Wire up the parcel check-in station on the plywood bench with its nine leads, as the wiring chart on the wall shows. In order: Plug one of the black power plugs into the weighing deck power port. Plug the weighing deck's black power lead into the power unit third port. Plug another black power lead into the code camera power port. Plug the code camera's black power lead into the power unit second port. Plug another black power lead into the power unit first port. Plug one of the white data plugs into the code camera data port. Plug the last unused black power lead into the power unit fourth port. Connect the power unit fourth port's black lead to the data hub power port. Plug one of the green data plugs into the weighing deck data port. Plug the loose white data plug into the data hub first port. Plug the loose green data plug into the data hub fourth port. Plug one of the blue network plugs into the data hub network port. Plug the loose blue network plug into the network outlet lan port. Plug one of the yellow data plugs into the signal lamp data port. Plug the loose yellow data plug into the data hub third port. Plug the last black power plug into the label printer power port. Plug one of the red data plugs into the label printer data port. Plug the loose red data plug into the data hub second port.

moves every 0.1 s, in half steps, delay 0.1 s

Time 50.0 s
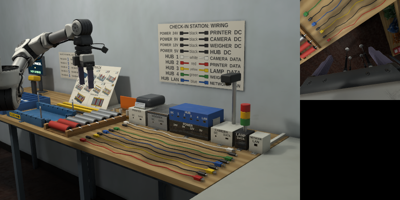C512 R434560595500600499546499411110e361526644

hold
B501499501
B502495503
B504489507
B506483511
B508478514
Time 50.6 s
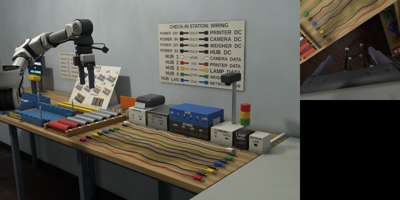C512 R435560594500600499546499411110e362526643

B509474517
B511470520
B513466523
B514463525
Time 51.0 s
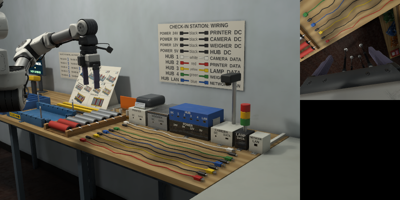C512 R439560593500600499550499413110e365526638

B515461527
B516459528
B517457528
B517456529
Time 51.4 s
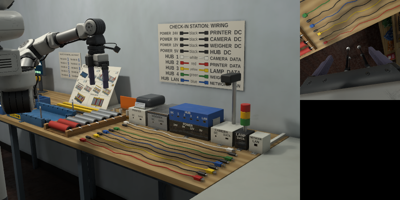C512 R448559591501600499557499418110e370526630

B516457529
B516458529
B516459527
B515461526
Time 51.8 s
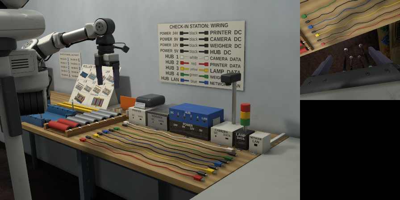C512 R458560590501600499564499423110e376526622

B513464524
B512468522
B511472519
B509476516
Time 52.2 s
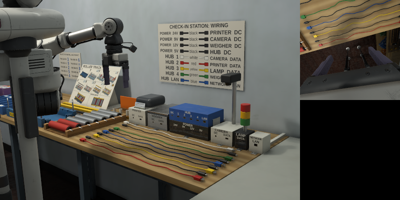C512 R466560589501600499569499428110e382526616

B507480513
B505485510
B503491506
hold
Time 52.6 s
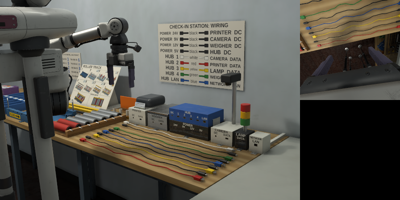C512 R470560590501600499572499431110e385526612

hold
hold
hold
hold
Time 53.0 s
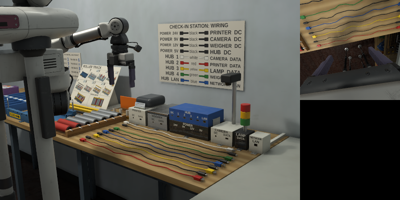C512 R471560590501600499572499431110e386526612

hold
R501500496498498499500
R503502490494494498500
R506504484490490497500
R508504475485484495500
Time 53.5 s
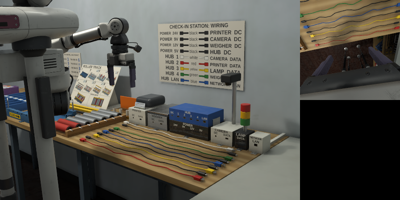C512 R471560588502600497574496433110e386526612

R509504468481480494500e491504498
R513504461477474493500e489504498
R515502455471470494500e489506498
R516498448467466495500
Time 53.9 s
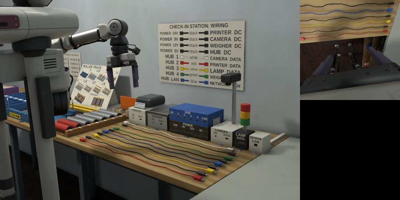C512 R474561581507598483584484448110e384527612

R518492442461460496500
R521486436456456499500
R522478434451452502500
R525470434445448506500
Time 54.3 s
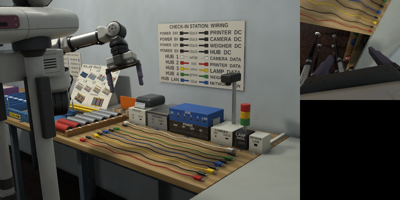C512 R477558568517589459594473481110e382529612

R528460437438444510500
R529450438433440517500
R531440445428440523500
R533430455421440527500
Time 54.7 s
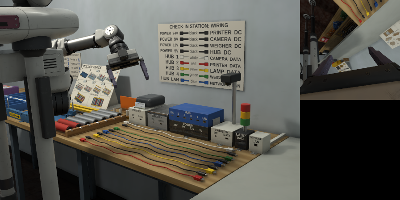C512 R482551557530571436595482525110e378532612

R536424467413440534500e479526497
R538418483408440540500e476528498
R540416500404444544500e479528497
R541416517399448548500e477526496
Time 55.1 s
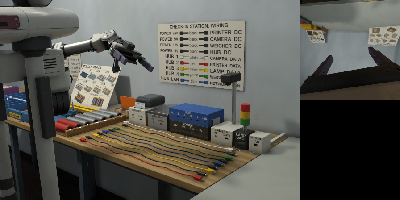C512 R491533550552531420569540560110e374535611

R545420536392450550500e478524495
R548428557386452553500e480526496
R551444578381456553500e486528498
R557462599376456552500e490530502
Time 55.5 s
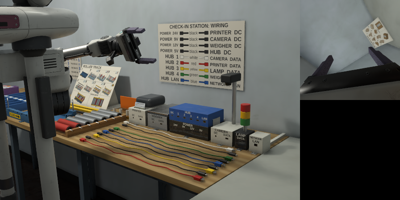C512 R500517559574495433525595520110e369540609

R561488616379456549500
R559516622386456544500
R558542620397454541500
R551564615409454538500
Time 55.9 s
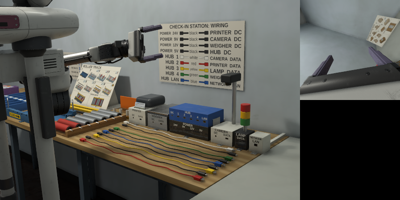C512 R511515579592482466499586450110e369544610

R545582607422454536500e525510516
R536594597432454534500e530508518
R525598587440456533500e535508517
R516602577446456533500e537510518
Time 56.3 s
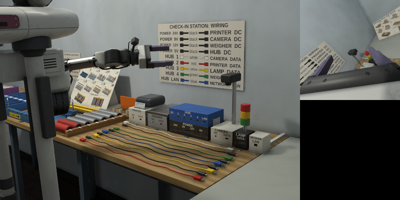C512 R522534604600502509507537408110e374548614

R508604567453456533500e537506518
R497602556457458532500e537504516
R489598546461460530500e535504514
R482590537467462530500e534504513
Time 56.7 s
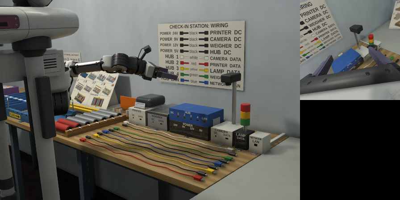C512 R523556618589531532531508405110e381550617

R477584530471464528500e532504512
R472576523476466525500e532504509
R472568518480468523500e526504509
R471558512483472523500e525500508
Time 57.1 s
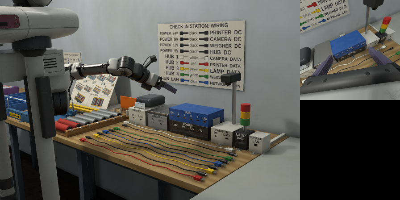C512 R518573623571555544554498416110e388552620

R474548509486476520500e523500507
R475540508489478516500e519500506
R478534505491482513500e517504504
R482524503494486510500
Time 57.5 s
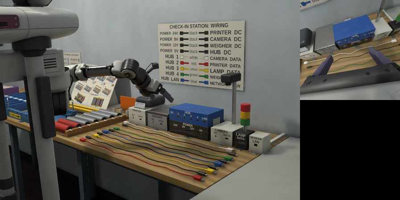C512 R513582625557567549566498425110e392552621

R486518501495490509500
R492510501498494506500
R496504499
hold
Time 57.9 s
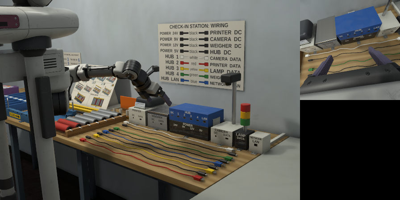C512 R510587626548572550572500431110e394552622

R500500500
hold
R500500500500500500460
R495504509497494503460
R487510521493484505460
R480518536492474506460
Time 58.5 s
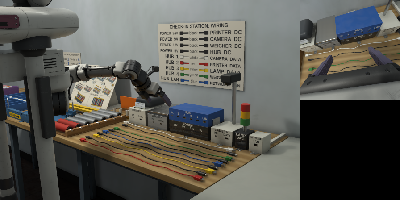C512 R509587626548572550572500431110e394552622

R472524545489468509460
R468526549488464508460
R467524551488464508460e509502502
R467524551488462505472e507496501
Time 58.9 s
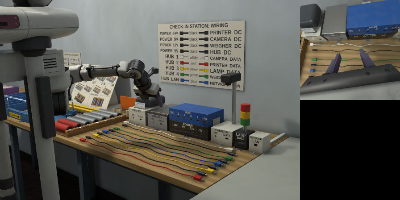C512 R504591635531579553586500450049e397553622

R469524552489462504500e509504502
R467526551492462503500e509506502
R467526551493462502500
R466526552493460502500
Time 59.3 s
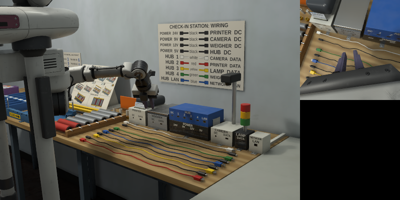C512 R497597646514584553597500475021e398554623

R466526552494460500500
R466526552497460500500
R466524552497462500500e511508502
R464524551497462500500e511504502
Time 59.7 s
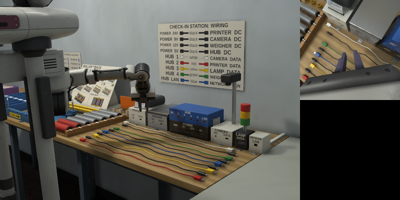C512 R490602657498586551600500504021e400557623

R464526551500460500500
R464526551500460500500
R466526549500460500500
R466524549502462501500
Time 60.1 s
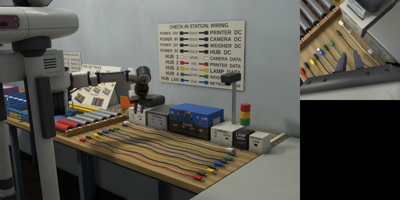C512 R482608668484587547595500532021e402559624

R467526551502462501500e521508503
R463530553500460500500
R459532557501460498500
R456540554501468498500
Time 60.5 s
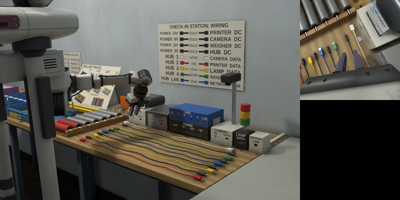C512 R476613677472587541583501555021e407562624

R456546552502478501500
R461546543502488501500e503518500
R469538534e497510500
R479526521
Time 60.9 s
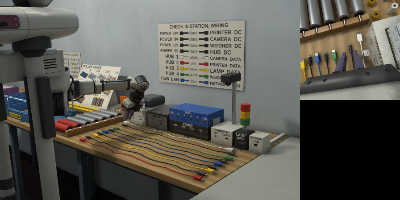C512 R466623689463587534569501572021e409567624

R489512509
R497502503500500500500
hold
hold
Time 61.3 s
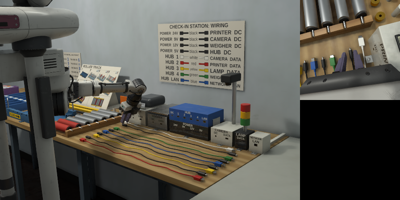C512 R463626692463587534569501572021e408568624

hold
R500502500
R500508500
R499512502500502500500
R499512502
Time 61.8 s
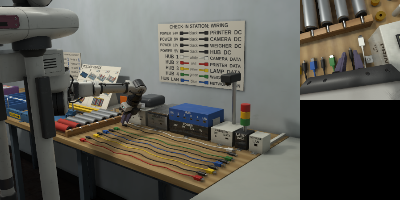C512 R463627692463587534569501572021e408569624

R499512502500502500500
R500512500
R500512500
R500512500
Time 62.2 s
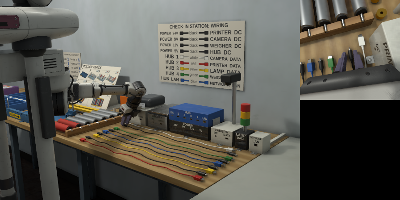C512 R463630693464587535570501571021e408570624

R500512500
R500512500
R500500500
hold
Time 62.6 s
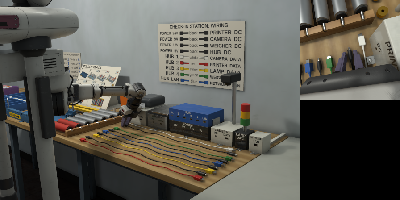C512 R463631693464586535570500571022e408571624

hold
hold
hold
hold
R500500500500500500478
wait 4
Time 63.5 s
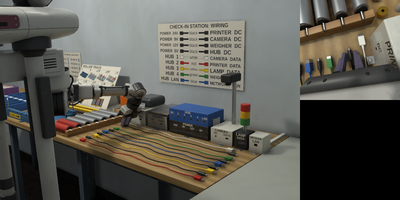C512 R463631693464587535570501571021e408571624

hold
hold
R498480499
R498454499501502498500
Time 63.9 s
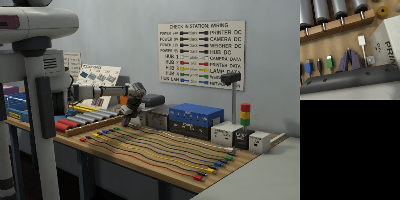C512 R463631693464587535570501571011e408571624

R500432497501508498500
R504424493500516500500e479460500
R507432485500526500500e472462499
R510448482500534500500e461468496
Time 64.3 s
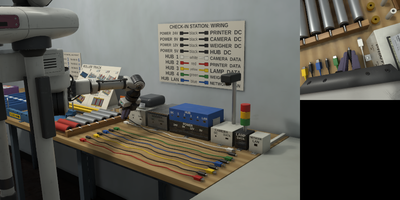C512 R463619692467587537574500567011e404565624

R508466481500538500500
R510472479498538499500
R510476479498538499500
R511478481500538500500
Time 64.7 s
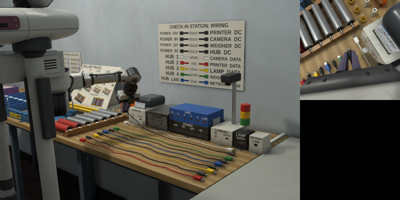C512 R465610688478587545589499545011e396561622

R510482479499538502500e464488490
R511484478499538502500e467484490
R511486478500538500500
R514490478500538500500
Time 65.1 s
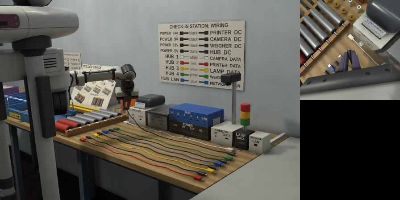C512 R467605683491587549598500518011e388558620

R515490476498538499500
R515494476498538499500
R518500476500538500500
R519504474500538500500e477502490
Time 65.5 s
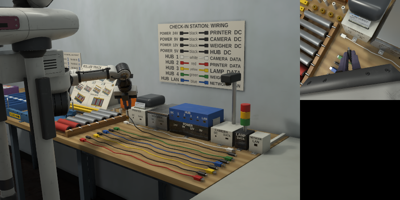C512 R470603678505587550600499490011e382559618

R523512473500538500500
R523518473500538500500
R529532469500540500500
R534544466500540500500
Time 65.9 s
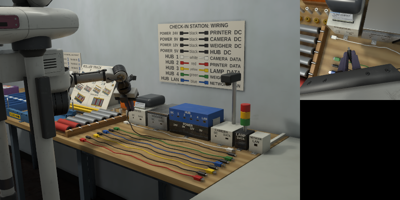C512 R474605674517586547594500466011e378561617

R540556469500538500500
R546562471500538500500e513534503
R552558489500530500500e526524509
R556544511500522500500
